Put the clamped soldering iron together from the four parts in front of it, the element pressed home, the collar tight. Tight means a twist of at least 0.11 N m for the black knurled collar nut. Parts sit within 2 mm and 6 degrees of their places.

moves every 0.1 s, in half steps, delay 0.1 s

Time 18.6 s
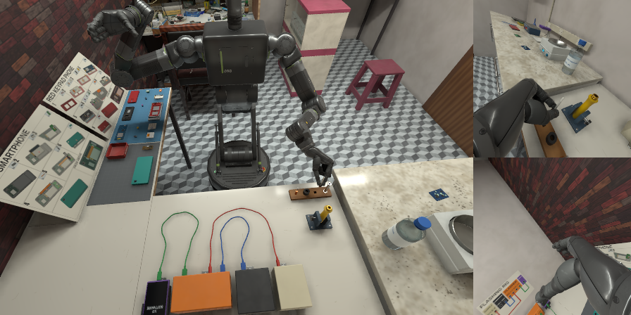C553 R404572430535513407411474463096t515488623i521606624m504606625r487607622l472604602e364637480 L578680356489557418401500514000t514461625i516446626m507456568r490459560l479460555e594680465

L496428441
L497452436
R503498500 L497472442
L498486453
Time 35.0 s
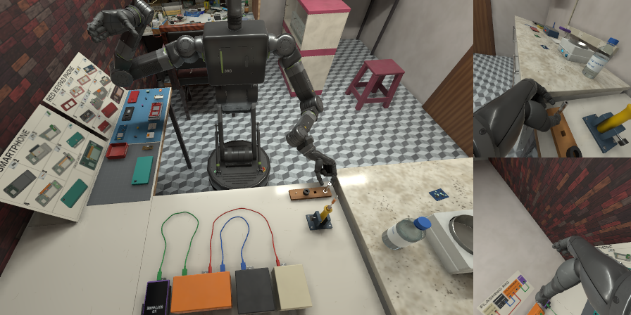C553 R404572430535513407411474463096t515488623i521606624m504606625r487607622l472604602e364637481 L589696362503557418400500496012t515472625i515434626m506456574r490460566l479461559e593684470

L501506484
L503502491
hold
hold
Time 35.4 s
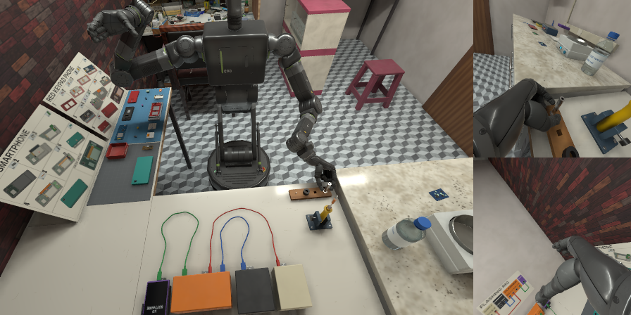C553 R404572430535513407411474463096t515488623i521606624m504606625r487607622l472604602e364637481 L589698359503557418400500496012t515472625i515434626m506456574r490460566l479461559e592684469

hold
Lt500494500i500507500
L501500499
Lt500494500i501507500
Lt500495500i501507500
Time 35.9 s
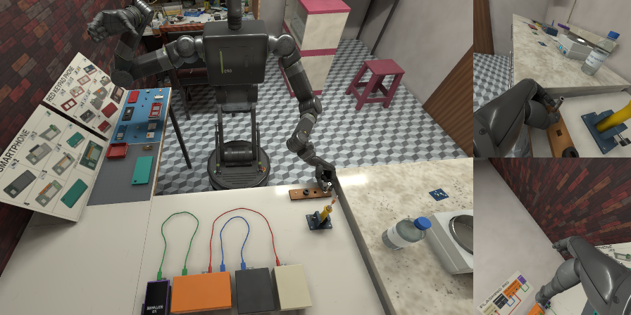C553 R404572430535513407411474463096t515488623i521606624m504606625r487607622l472604602e364637481 L589698359503557418400500496004t515468625i515440626m506457574r490460566l479461559e592684469

L500500500t500495500i501507500
Lt500499499
Lt501495498i501507497m500500499r500500499l500500499
Lm500500497r500500497l500500498
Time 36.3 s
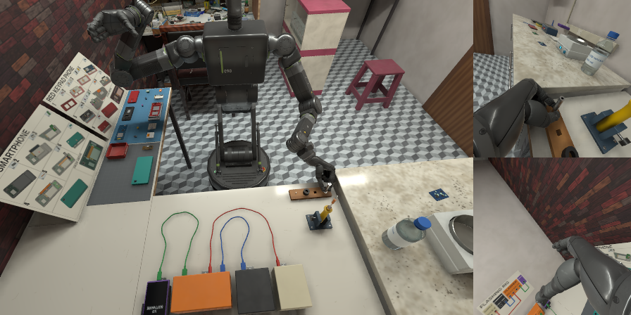C553 R404572430535513407411474463096t515488623i521606624m504606625r487607622l472604602e364637481 L588698359503557418400500496001t515467625i516445627m506457574r490460566l479461559e592684469

L501494499i501504498l500500497
L501482501m500500497r500500497
L501466501
L503450500m500500497r500499498l500499498
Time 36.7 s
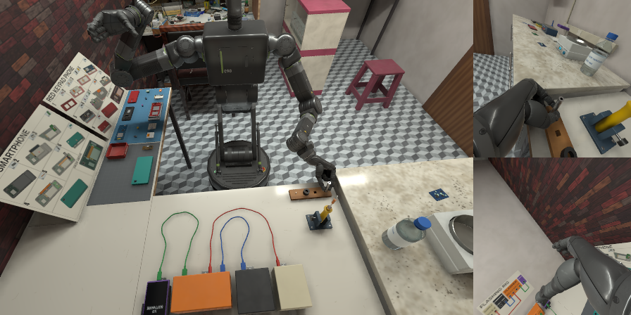C553 R404572430535513407411474463096t515488623i521606624m504606625r487607622l472604602e364637481 L588695359503557418400500496001t515466624i516444626m506456570r490460562l479461556e592683468

L501430499
L498412496e509474473
L496398493e508468463
L495390487e502462455
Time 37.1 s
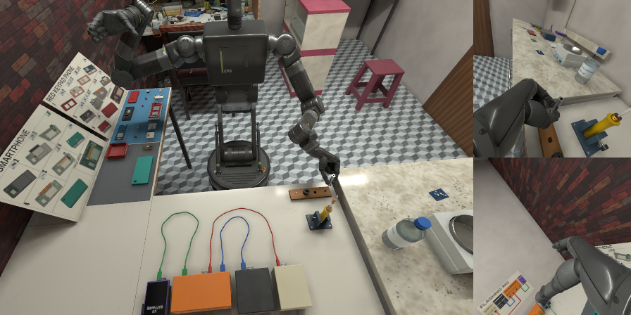C553 R404572430535513407411474463096t515488623i521606624m504606625r487607622l472604602e364637481 L588678359503557418400500496001t515466624i517444626m506456568r490459561l478460555e593679463

L488390480e490460446
L482390472e482454438
L474400461e469450434
L468412450e459448433
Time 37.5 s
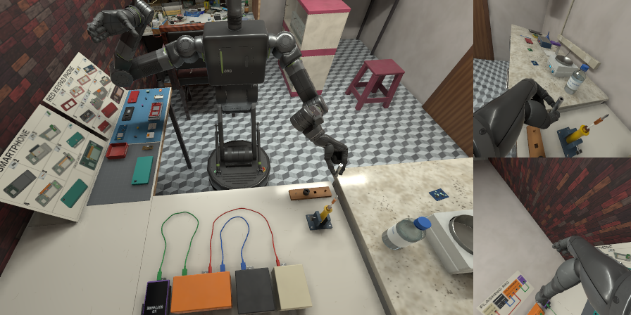C553 R404572430535513407411474463096t515488623i521606624m504606625r487607622l472604602e364637481 L585659354503557418400500496001t515466624i517444626m506456568r490459561l478460555e592672454

L463432443499500501500e453450439
L463458446
L469476454
L479488467
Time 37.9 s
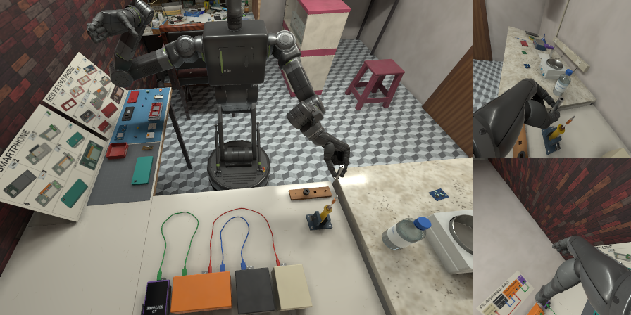C553 R404572429535513407411474463096t515488623i521606624m504606625r487607622l472604602e364637480 L577646342503557418400500496001t515466624i517444626m506456568r490459561l478460555e581661440

L488496480
L496500490
L498498496
hold
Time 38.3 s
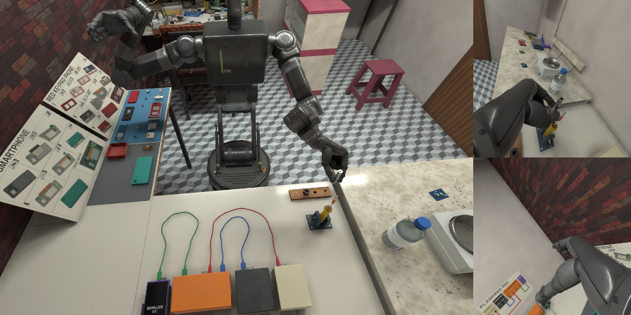C553 R404572429535513407411474463096t515488623i521606624m504606625r487607622l472604602e364637481 L575646339503557418400500496001t515466624i517444626m506456568r490459561l478460555e578659438

hold
hold
L503498486
L504500470
L505500457
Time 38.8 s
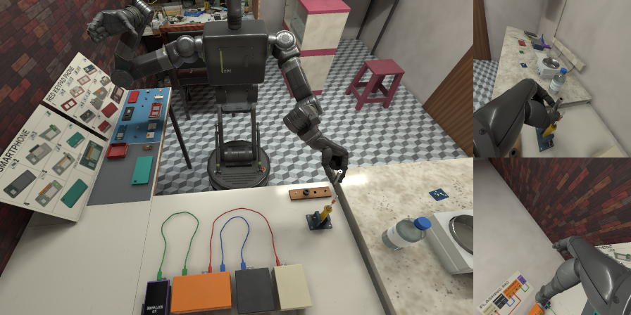C553 R404572430535513407411474463096t515488623i521606624m504606625r487607622l472604602e364637480 L575646338503556417400500496001t515466624i517444626m506456568r490459561l478460555e578659438

L505502455
L502504463
L502512480
L504524493
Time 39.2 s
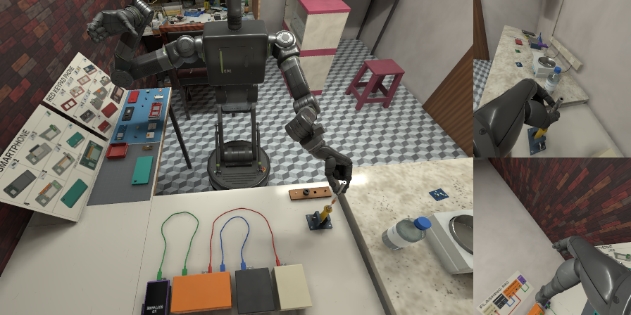C553 R404572429535513407411474463096t515488623i521606624m504606625r487607622l472604602e364637480 L575647328503557418400500496001t515466624i517444626m506456568r490459561l478460555e573654434

L504532498
L503530503
L500522503
L503514503
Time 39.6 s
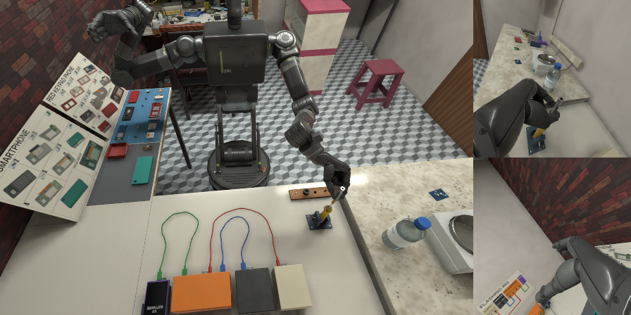C553 R404572429535513407411474463096t515488623i521606624m504606625r487607622l472604602e364637481 L575653328503556418400500496001t515466624i517444626m506456568r490459561l478460555e572657435

L501510501e507502501
L503506503
hold
L501498501
